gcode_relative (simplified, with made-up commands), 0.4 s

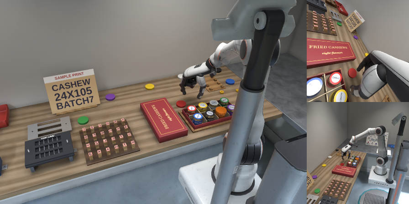R 554 -63 101, -1 -1 -100, 74 67 -1, 38, tips 21 25 177, 21 108 179, 9 61 105, -14 57 94, -30 56 84. Camera -435 537 914, 74 -29 -61, -35 -93 1

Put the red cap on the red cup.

G91 G1 X39.2 Y29.3 Z-34.2 A0.3 B0.3 C3.1 S38.5
